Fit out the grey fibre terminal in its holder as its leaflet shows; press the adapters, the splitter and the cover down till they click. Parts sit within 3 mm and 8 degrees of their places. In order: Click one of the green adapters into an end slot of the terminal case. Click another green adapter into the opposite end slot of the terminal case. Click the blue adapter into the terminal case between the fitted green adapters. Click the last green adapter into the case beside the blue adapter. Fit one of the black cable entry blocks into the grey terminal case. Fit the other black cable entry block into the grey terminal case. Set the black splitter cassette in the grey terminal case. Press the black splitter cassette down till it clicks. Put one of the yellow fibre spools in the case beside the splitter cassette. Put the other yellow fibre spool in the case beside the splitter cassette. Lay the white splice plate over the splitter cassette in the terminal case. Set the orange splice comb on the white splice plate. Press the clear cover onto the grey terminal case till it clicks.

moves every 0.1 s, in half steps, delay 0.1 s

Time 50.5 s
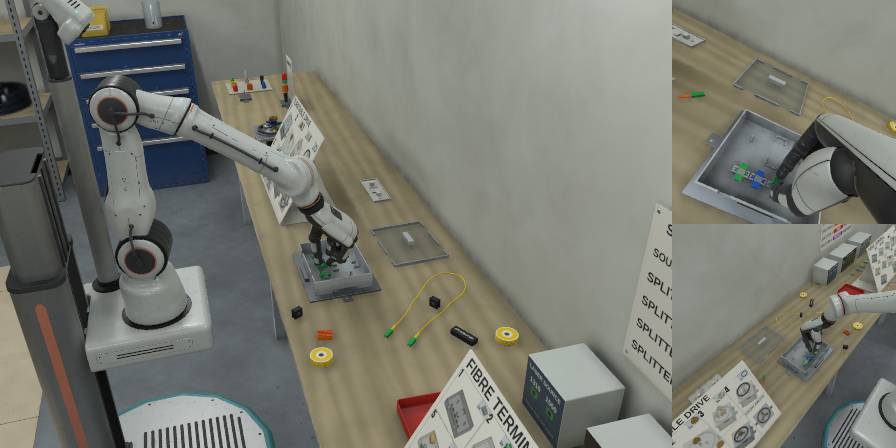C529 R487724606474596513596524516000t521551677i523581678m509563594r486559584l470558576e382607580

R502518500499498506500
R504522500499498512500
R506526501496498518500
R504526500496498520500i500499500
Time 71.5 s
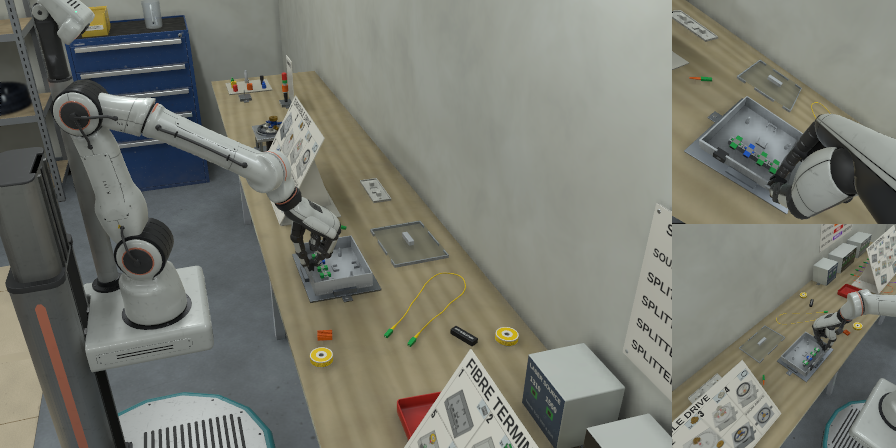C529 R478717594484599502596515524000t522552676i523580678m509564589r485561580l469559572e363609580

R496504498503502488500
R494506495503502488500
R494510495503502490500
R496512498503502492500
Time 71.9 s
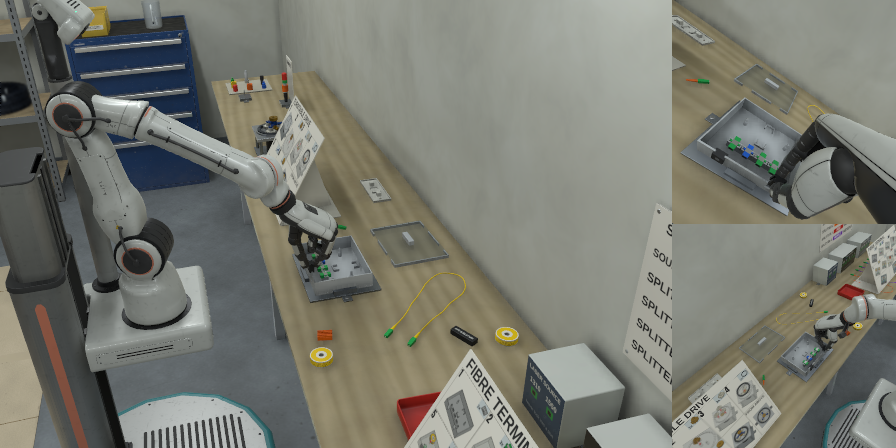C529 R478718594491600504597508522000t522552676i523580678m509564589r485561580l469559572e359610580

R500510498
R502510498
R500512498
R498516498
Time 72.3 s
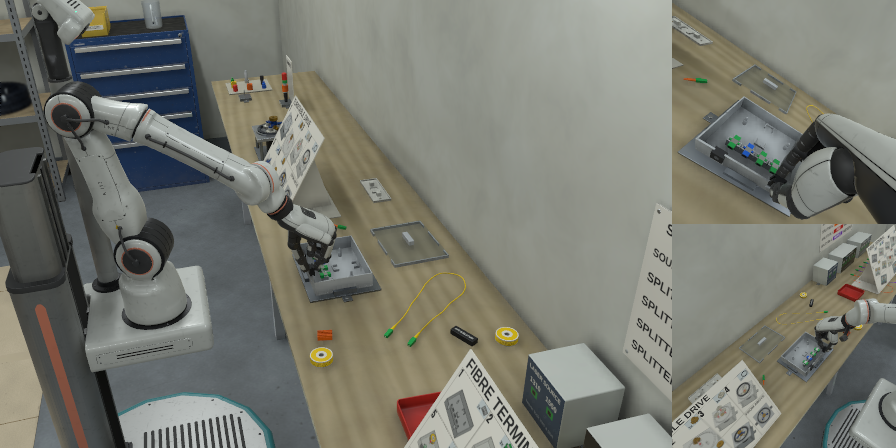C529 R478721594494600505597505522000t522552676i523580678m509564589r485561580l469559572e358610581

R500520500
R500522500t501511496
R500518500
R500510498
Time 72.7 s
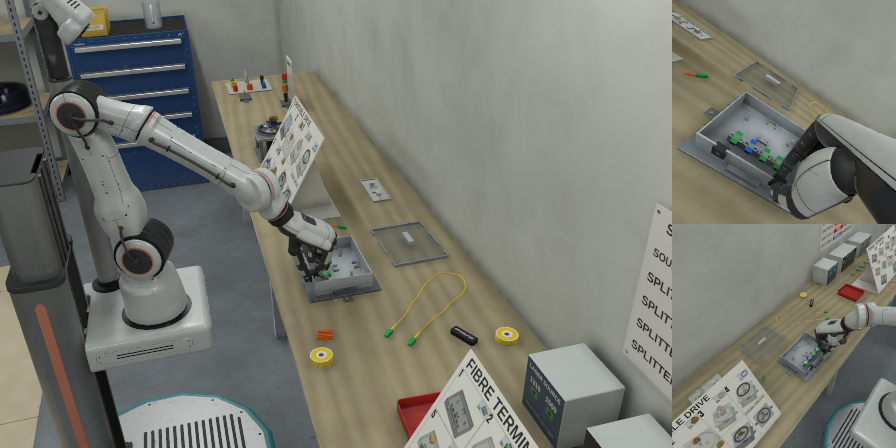C529 R478725594493600505597505522000t522552676i523580678m509564589r485561580l469559572e361609581

hold
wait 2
Rt501506498i501494498
R500498500t500499500i500499500
R500496500i500501500
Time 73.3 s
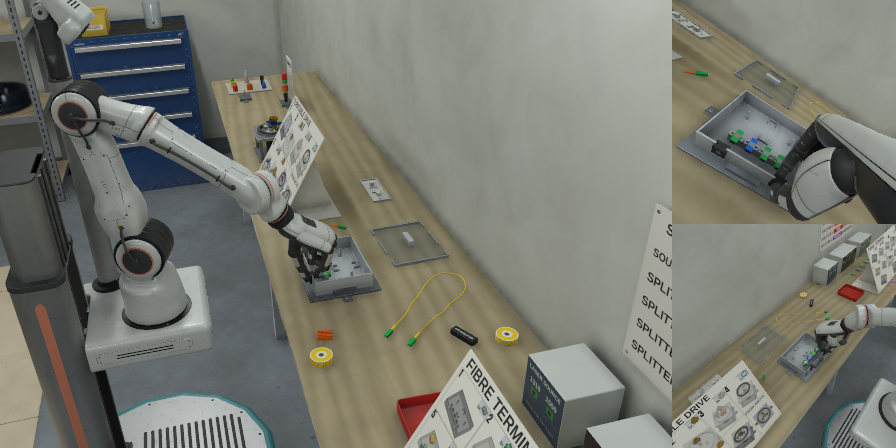C529 R478726594494600505597505522000t522551676i523581678m509564589r485561580l469559572e362609581

R500494500t500499500i500502500
R500486500t500498500i500502500
R504474496t500497500i499503500
R528464481500496500500t500492500i498509499m500498506r500497504l501498504
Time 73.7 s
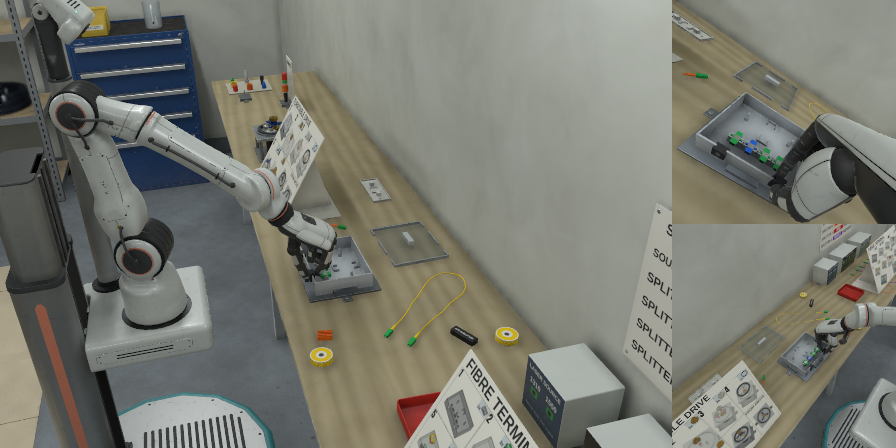C529 R478724594494600505597505522003t521549676i523583678m509564589r485561580l469559572e361609581

R554460463500490500500t500487500i499514499m500499506r501496505l500498504
R576470450500488500500t500488500i499513500m500499511r500500507l501498508
R586484443500486500500m499500506r500499505
R591492439500486498500m499501505l500500504
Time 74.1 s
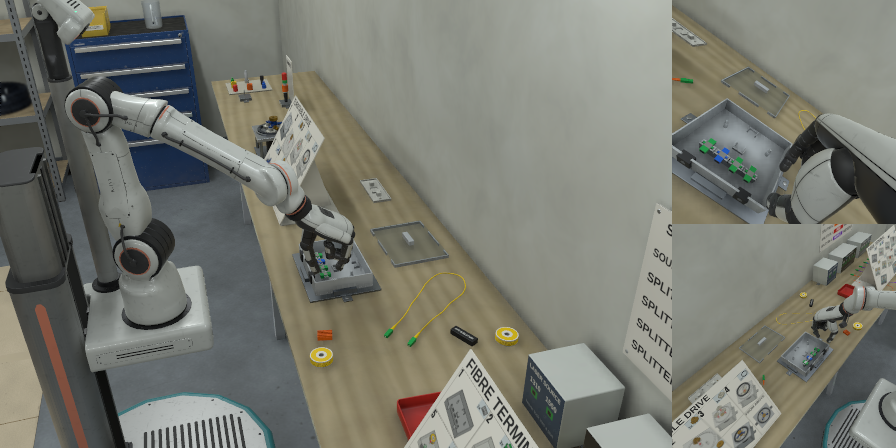C529 R491716585494600505596505529023t521535676i521598678m509562599r486559587l469556579e370608581

R591496439500486498500m500500503r500500503l500500502
R589498441500486496500m500500503r500500503l500500502
R591500439500488496500m500500503r500500503l501500502
R589498439500488496500m500500503r500500503
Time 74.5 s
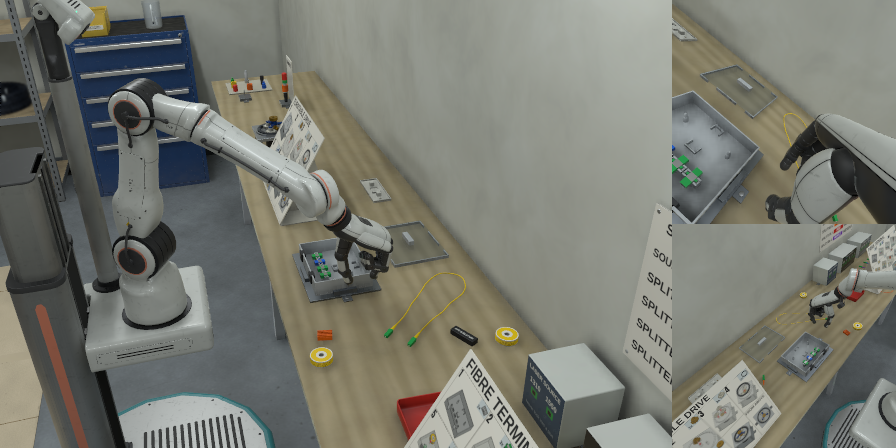C529 R511716572493600504592504540026t521534676i521600678m509562602r486558591l469556583e394608577

R591498439500486496500r500500503l501499501
R589500441500486496500
R587500441500488496500l500499501
R586500443500488496500
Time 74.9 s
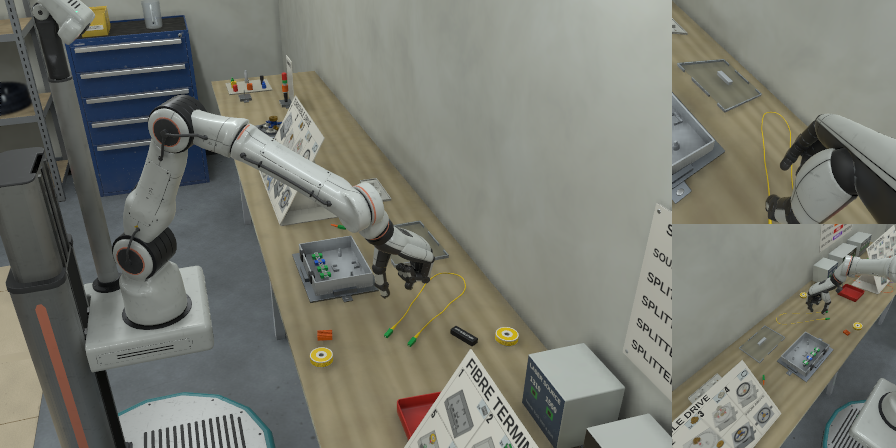C529 R529715560494600504587503549026t521534676i521599678m509562605r486557594l470556584e415615568

R589502441500488496500
R584508444500488496500
R582512444500488496500
R573520451500488496500
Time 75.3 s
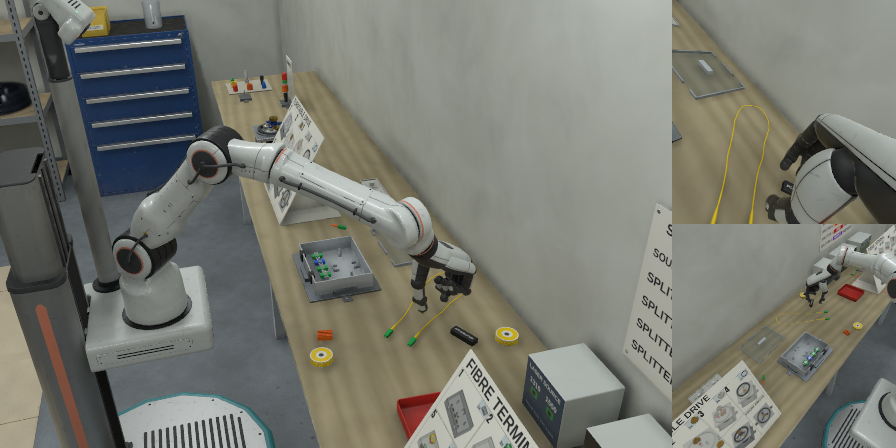C529 R551717546494600504581502559026t521534676i521599678m509562605r486557594l469555585e435629559

R567526457500490496500
R552526465498492496500
R533522477498496496500
R517512490500498496500
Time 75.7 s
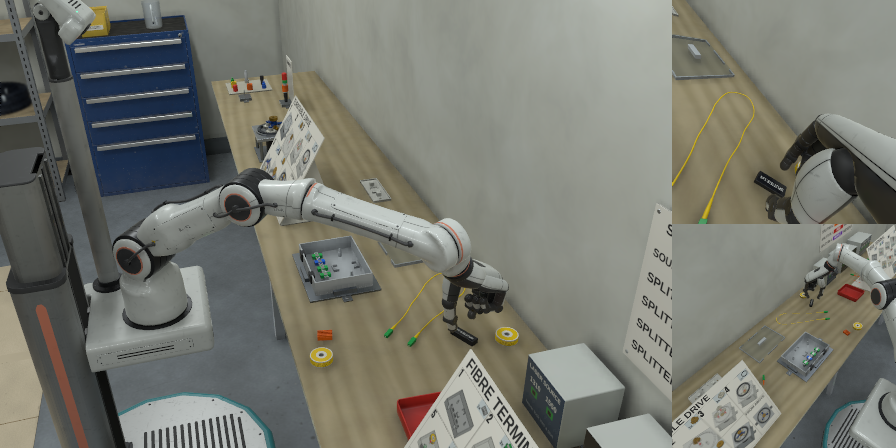C529 R564723537495600504576501565026t521534676i521599678m509562605r486557594l469555585e450650550

R504504496
hold
hold
hold
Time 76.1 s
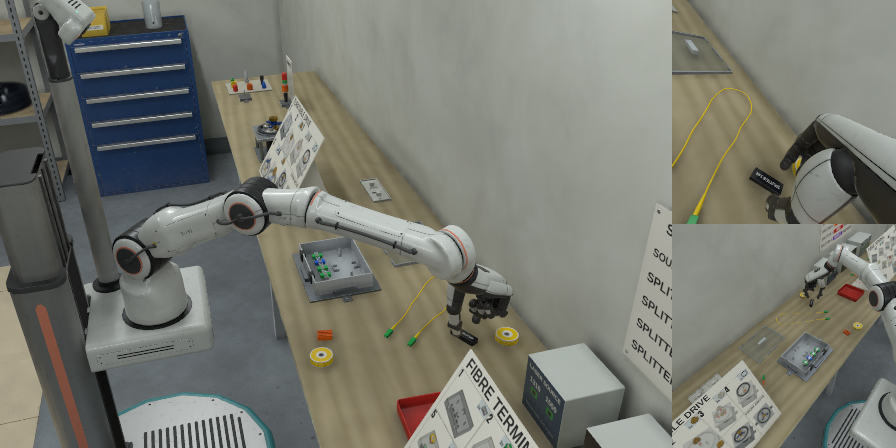C529 R565724536495600505576500565026t521534676i521599678m509562605r486557594l469555585e452654549

hold
hold
R498494504
hold
hold
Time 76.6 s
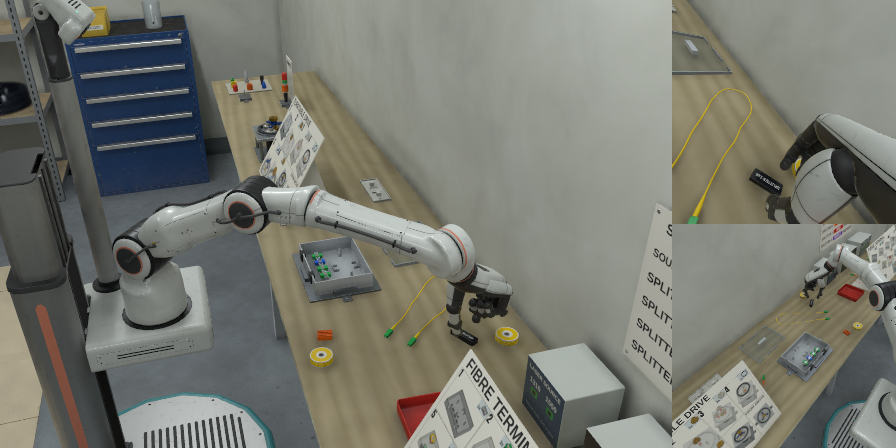C529 R565724536496600505576500565026t521534676i521599678m509562605r486557594l469555585e452654549

hold
R495512510
R494524517
R494532515
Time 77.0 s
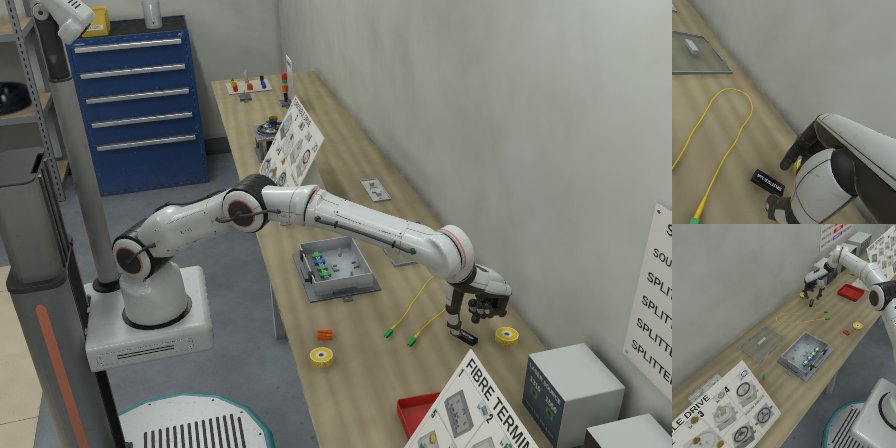C529 R565726538496600505576500565026t521534676i521599678m509562605r486557594l469555585e452653550

R497532508
R498524504
R496516502
hold
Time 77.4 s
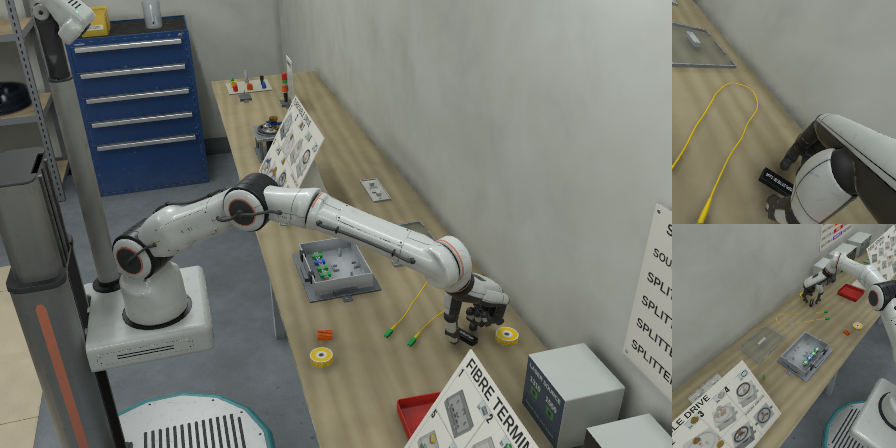C529 R565732539496600505576500565026t521534676i521599678m509562605r486557594l469555585e452653550

R498500500
Ri500499500
hold
Rt500501501i500497500
Rt500503501i500495500
Rt500504500i500495500
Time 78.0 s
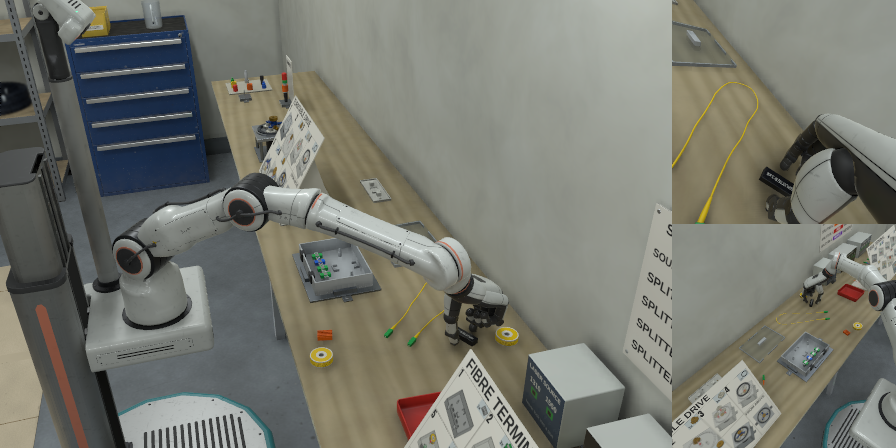C529 R565733539496600505576500565025t521534676i522599678m509562605r486557594l469555585e452653550

Rt500506500i500494500
Rt500505500i500494500
Rt500504500i500493500
Rt500505500i500493500
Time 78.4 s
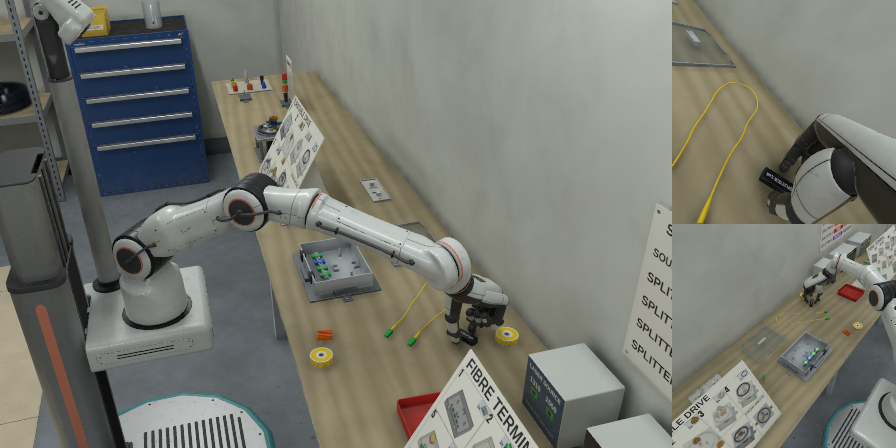C529 R565733539496600505576500565016t521540677i522594679m509562605r486557594l469555585e452653550

Ri501492500
Rt500505500i501492499
Rt500505500i501491499
Rt500505500i501493500
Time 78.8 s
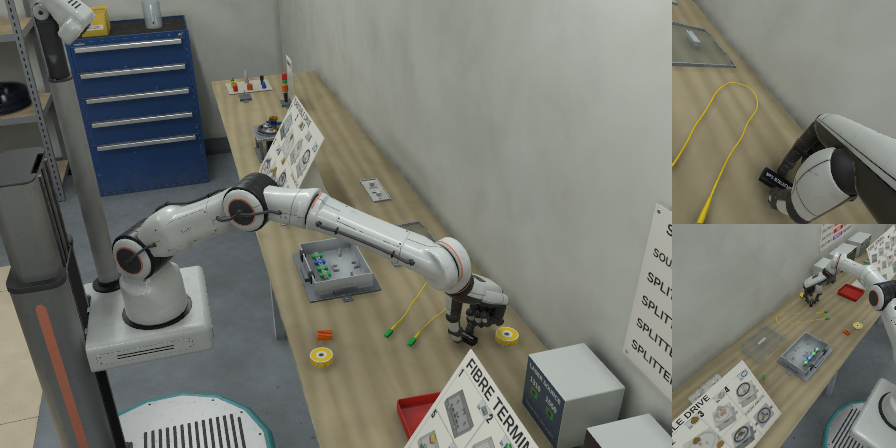C529 R565732539496600505576500565008t522545677i522587679m509562605r486557594l469555585e452653550

Rt500503499i501495499r500500499l501500499
Rt500507497i501491496m500500496r500500496l501501497
Rt501512496i502488495l501501496
Rm500500495r500500496l501501496
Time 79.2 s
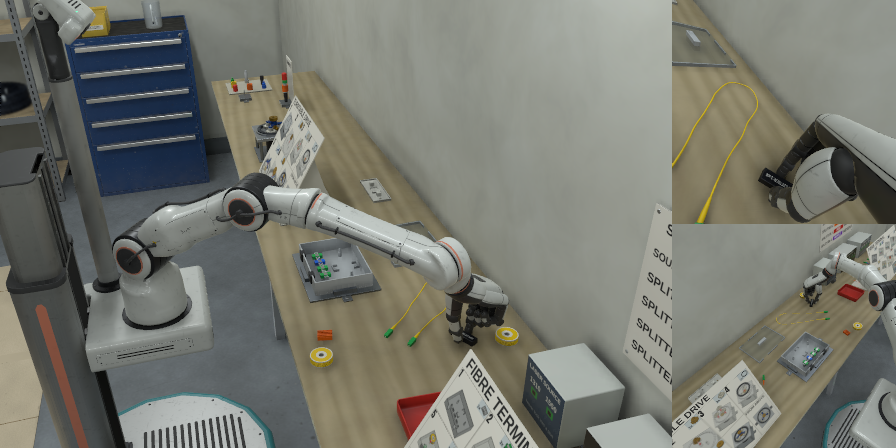C529 R565733539496600505576500565005t521546677i523583679m509562604r486557593l470555583e452653550

Rm500500495r500500496l501501496
Rr500500496
Rm500500496r500501496l500501497
Rm500500496r500501496l500501497
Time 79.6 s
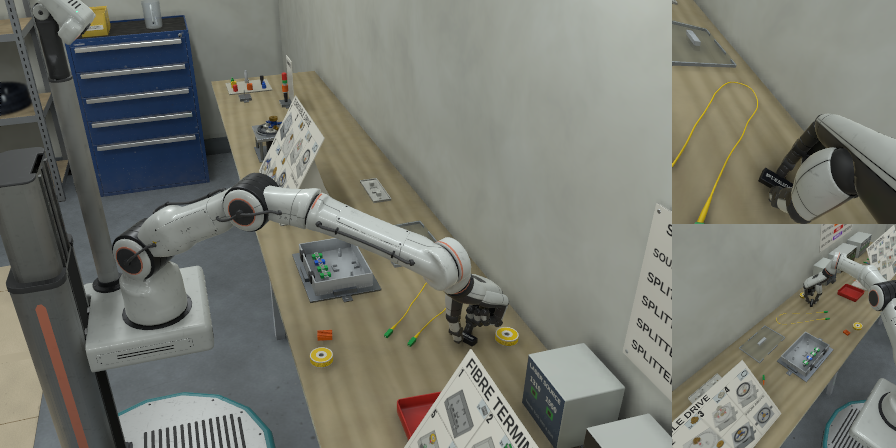C529 R565733539496600505576500565005t521547676i523583678m509562597r486557587l470557578e452653550

hold
R498490502m500500496r499501496l500501497
R496478502
R496460504500498500500m500501496r499501497l500501498
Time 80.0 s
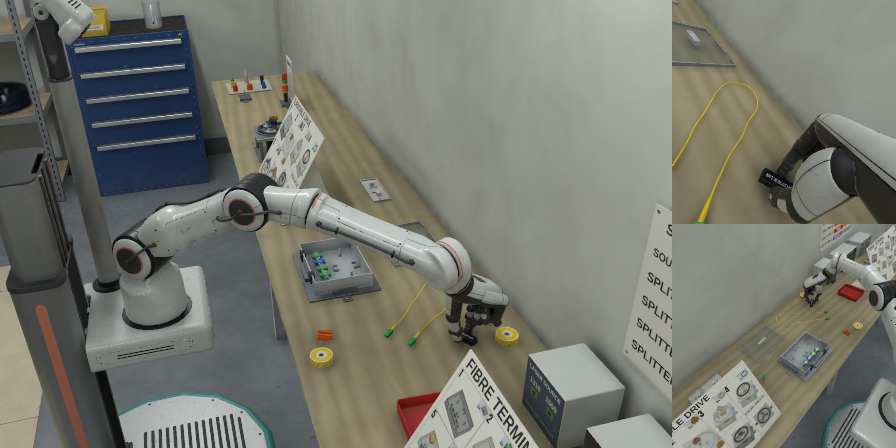C529 R565732539496600505576500565005t521547676i523583678m509563593r486558583l470558575e452653550

R491446509500494500500
R475442530500486500500r500502499
R456448552500476500500
R440458570500470500500
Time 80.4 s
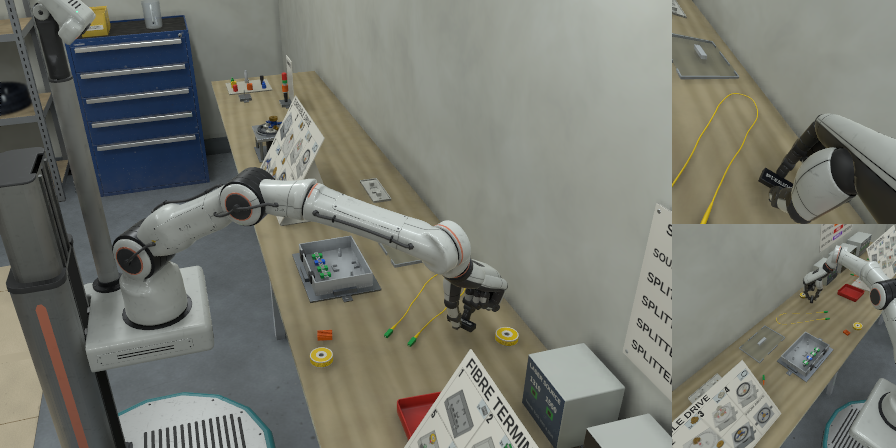C529 R564724540496600504574500567005t521547676i523583678m509564589r485559580l469559573e450648552

R431472579500466502500
R429482583500466504500
R429488583500466504500
R427494585502466504500
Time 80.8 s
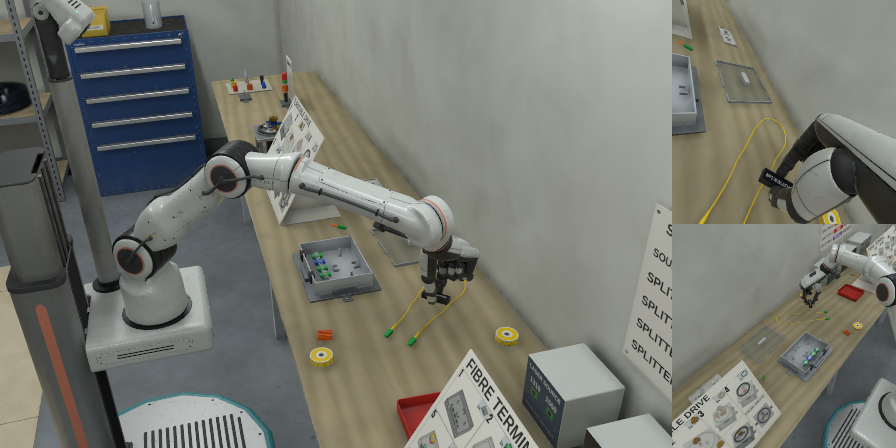C529 R549716557496600502554500584005t521547676i523583678m509564589r486560580l469559573e442636559

R427498585502466504500
R429498581502466502500
R427498585502466502500
R427498583502466504500
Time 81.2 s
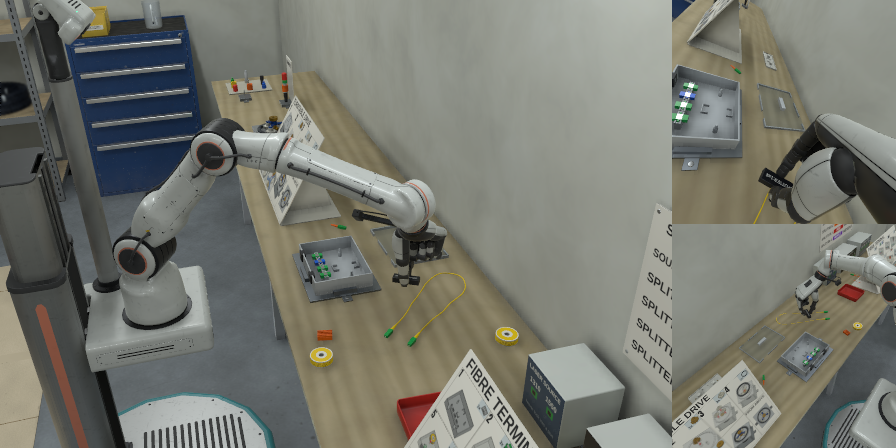C529 R534716575496600501531501595005t521547676i523583678m509564589r486560580l469559573e434627567

R427498583502466504500
R427500583502466504500t502512497r500501499
R427500583502466504500
R427500583502466504500
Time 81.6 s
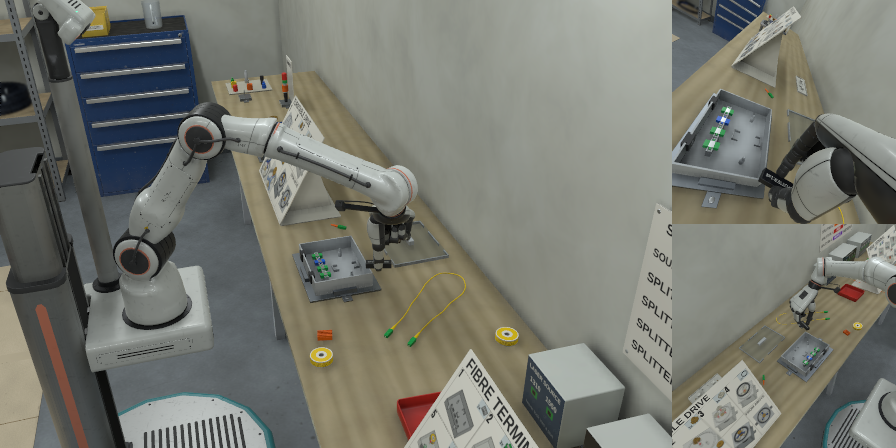C529 R518716593495600499506501600005t521547676i523583678m509564589r486561580l469559573e427621574

R429502581502468502500
R438508570500472502500
R450514555500476502500
R468520533502486502500
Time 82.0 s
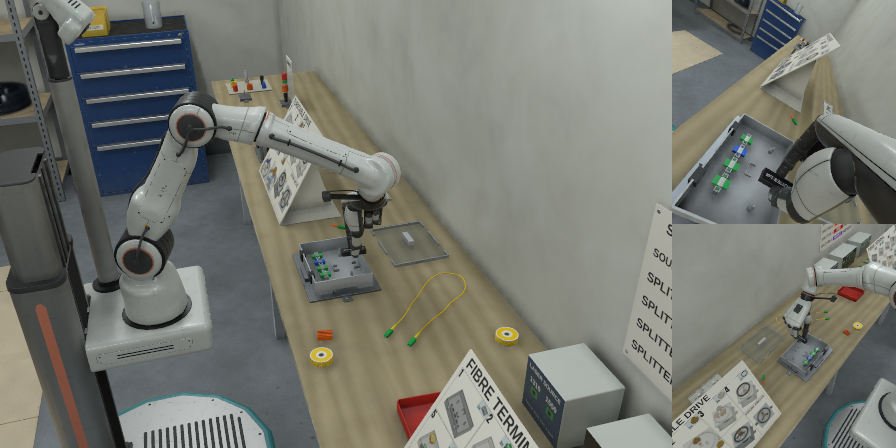C529 R504717610495600497483502598005t522547677i523583678m509564589r486561579l469559572e421617580

R484524514
R496516504502498502500
hold
R498498500
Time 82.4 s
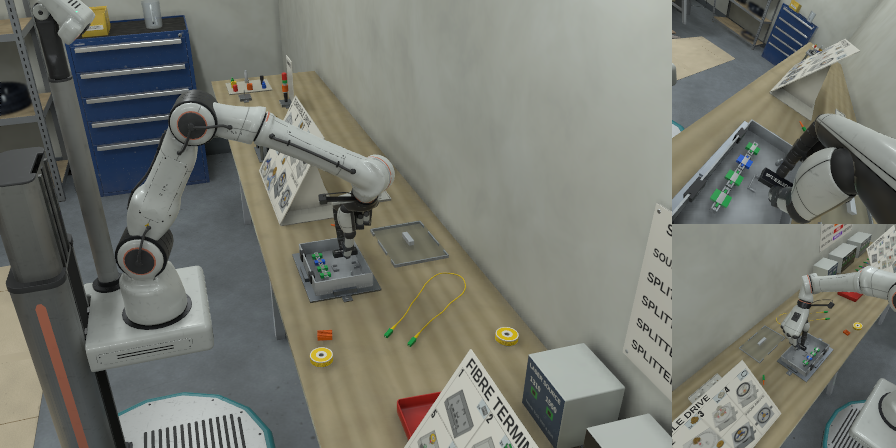C529 R500721615495600497476502597005t522547677i523583678m509564589r486561579l469559572e421617582

hold
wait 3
R496500498
hold
R498498498
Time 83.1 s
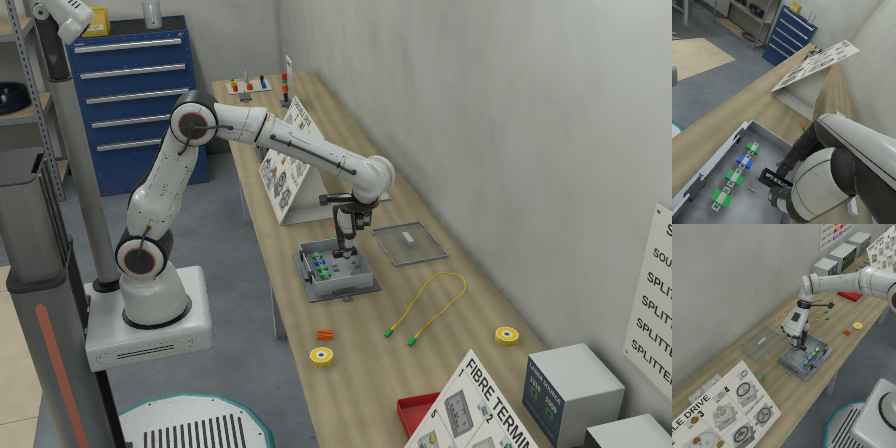C529 R499721615494600497476501597005t522547677i523583678m509564589r486561579l469559572e421617582

hold
hold
R498508498500502500500
R498520496
R498526496502504500500
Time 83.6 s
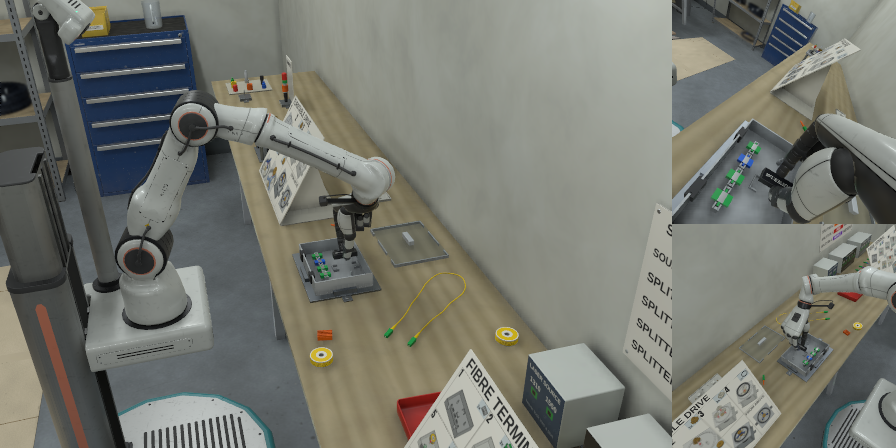C529 R499722614494600497477501597005t522547677i523583678m509564589r486561579l469559572e421617582

R498526496
R498522496
R498516498
R498510502
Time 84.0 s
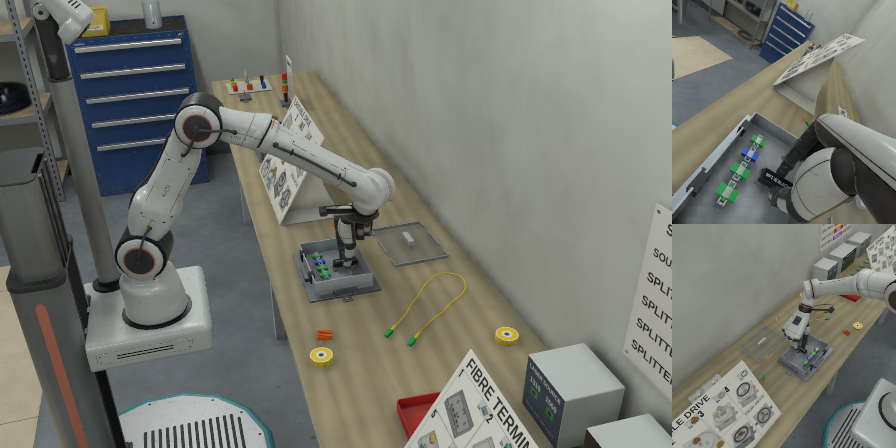C529 R500728614494600498478500598005t522547677i523583678m509564589r486561579l469559572e424618581

R500506502
R498504500
R498502498t503512497i501490497
hold
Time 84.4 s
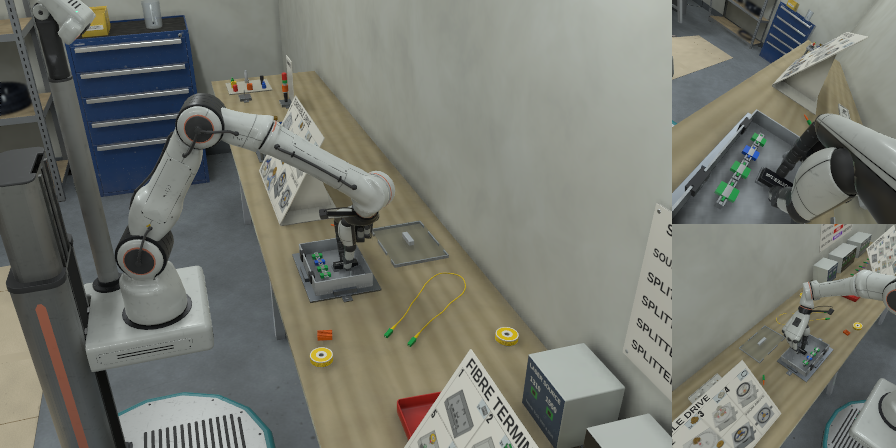C529 R500730614494600498478500598005t522547677i523583678m509564589r486561579l469559572e424619582

hold
hold
Rt501506498i501494498
R498496500t500499500i500499500
Ri500501500
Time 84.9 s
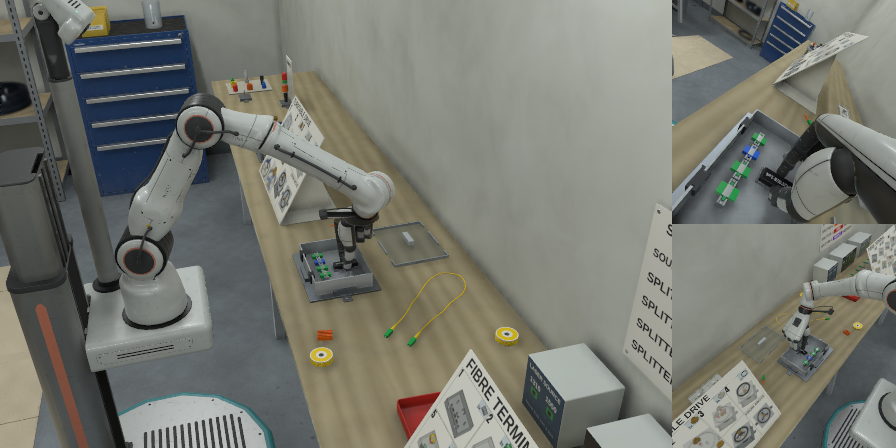C529 R500730614494600498478500598006t522547676i523584678m509564589r486561579l469559572e424619581

R498494500t500499500i500502500
R498488498t501498500i500502500
R498480500t500497500i499503500
R498478502t500492500i499509500m500499506r500498505l501498503
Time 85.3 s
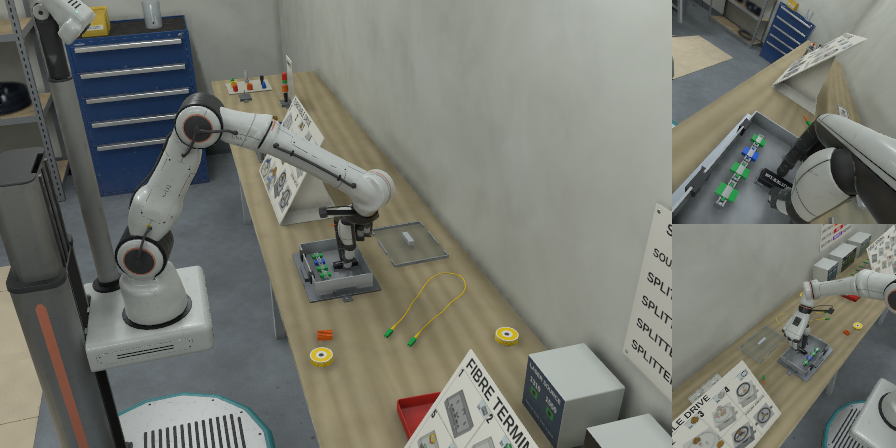C529 R500728614494600498478500598009t522544677i523586679m509564589r486561579l469559572e424619581

R498478504504500500500t499490500i499512500l501496505
R497482508512500503500t499493500m499499511r500496506l501498507
R497488512521500506500r500498507l500499504
R496494518527498507500m500500507r500499506l500500503
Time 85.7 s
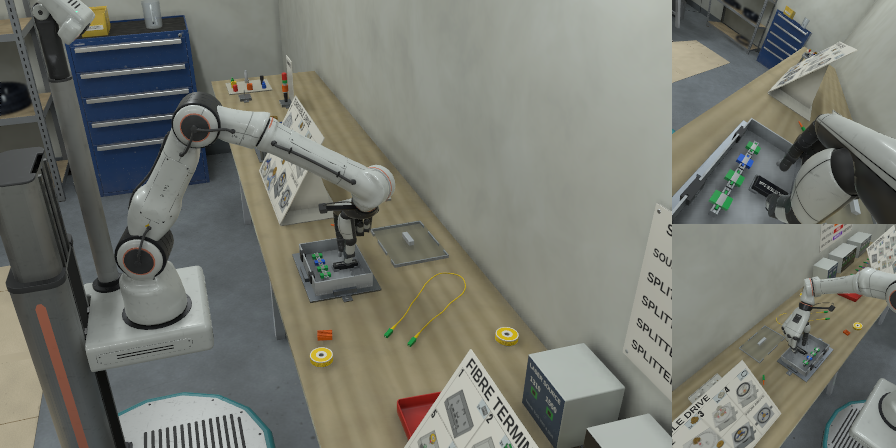C529 R499724616493600504478494597024t521535677i522598679m509562599r486557586l470556579e423618581

R496496518529498507500i500500499r500501505l500500502
R496500516523500506500m500500503r500500503l501500502
R499506510514500505500r500500503l501500502
R497514506508500503500l500500503
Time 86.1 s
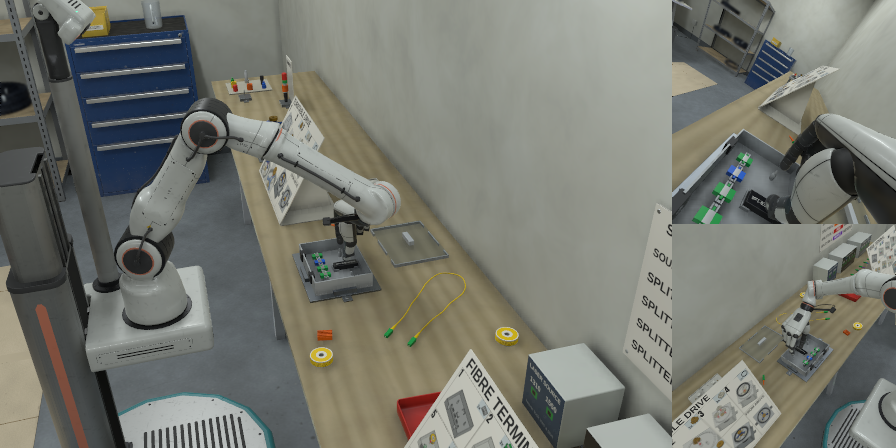C529 R499724621488597522478476594025t521534677i522599678m509562604r486557593l470556582e428621579

R496520502m500500501
R496522500
R496528502
R496528504t499497501l501500500
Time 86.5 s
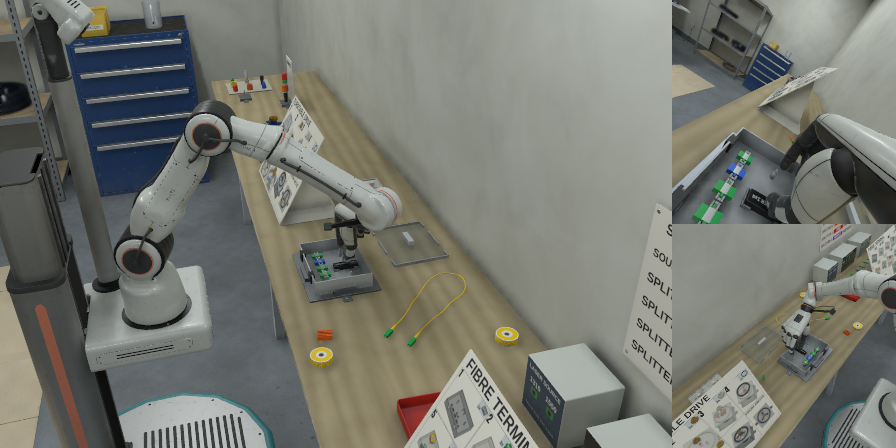C529 R499725621488596524478474594022t522537676i522599678m509562605r486557594l469556584e430622579

R494526503t499495501
hold
Rt498493502
Rt498487502i500504500
R494514503t498480502i500509500
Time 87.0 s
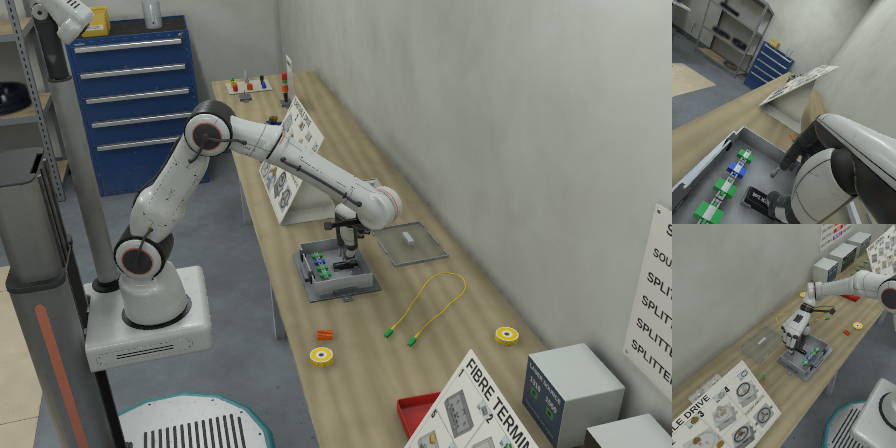C529 R499726620488597523478475594021t522538675i522599678m509562605r486557594l470556584e430622579

R494502503t498478502
R496486500t498478502
R503470492502502500500t498479501
R516462478500514500500t499490500
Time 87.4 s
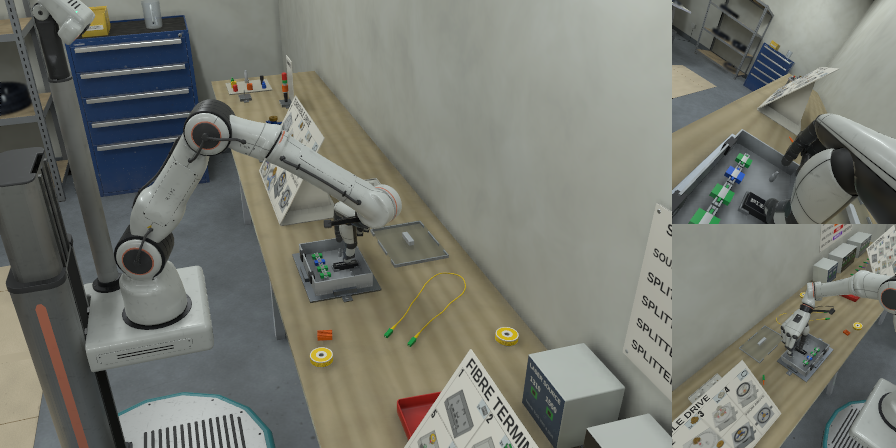C529 R499724622488596523478475594041t521523677i522608678m509562605r486557594l470556584e429622579

R530464465498528498500t501506499
R539476456498536498500t502511499
R543484452496538498500t501510500
R545490450496538498500
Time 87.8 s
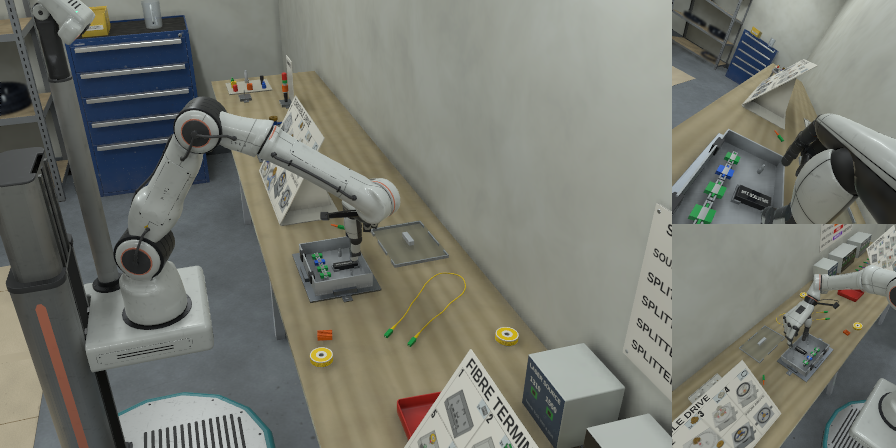C529 R505717615492597524495476597044t521520676i522608678m509562605r486557594l470556584e425619576

R545492450494538497500
R545496450494538497500
R545496450494538497500
R545496450494538497500
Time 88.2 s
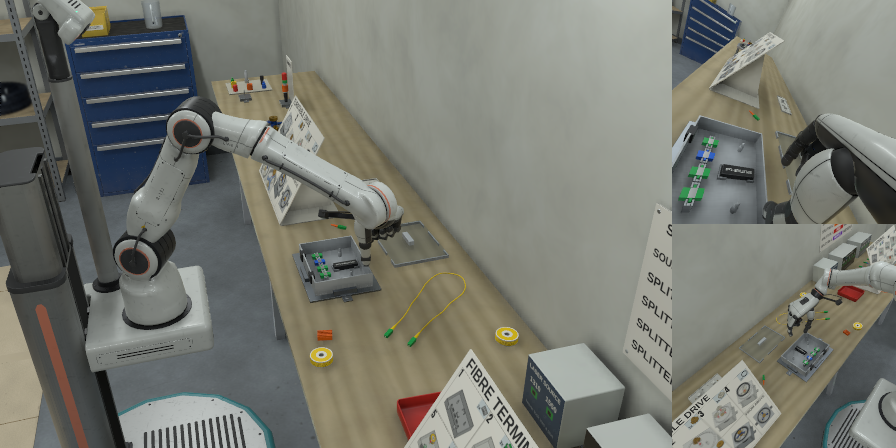C529 R516716604499598522523479595039t521525677i522608678m509562605r486557594l470556584e422618573

R545498450494538497500
R547498451492538497500
R548498449492538497500
R547496451494538497500
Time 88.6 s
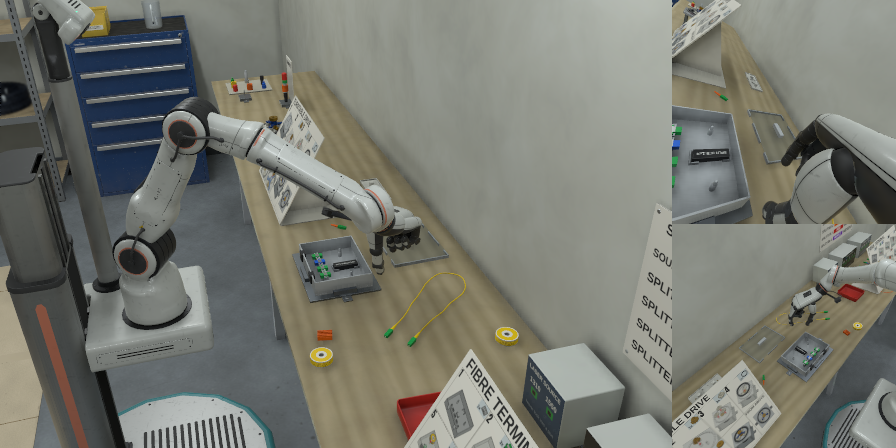C529 R527716593504598518549482585039t521525677i522608678m509562605r486557594l470556584e421618571

R547498451494538499500
R547498453494538499500
R549498451494540499500
R547498453494538499500
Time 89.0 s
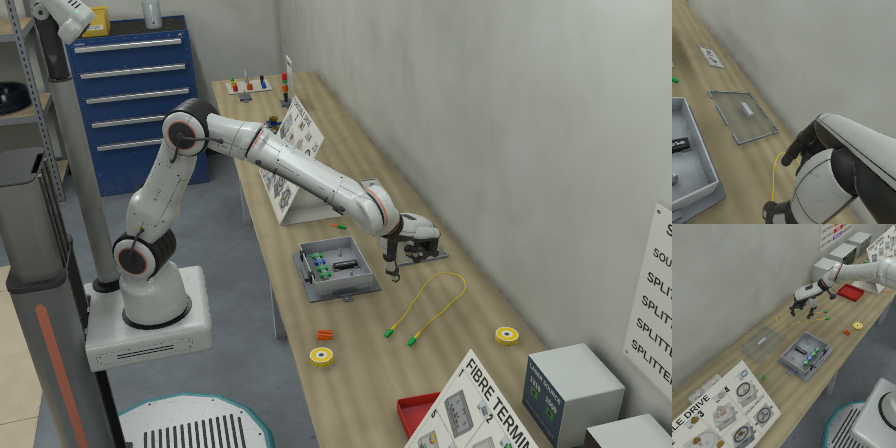C529 R538716582507599514571486569039t521525677i522608678m509562605r486557594l470556584e421618570

R547498451494538499500
R549496451492538499500
R549496451492540501500
R551496453494540501500
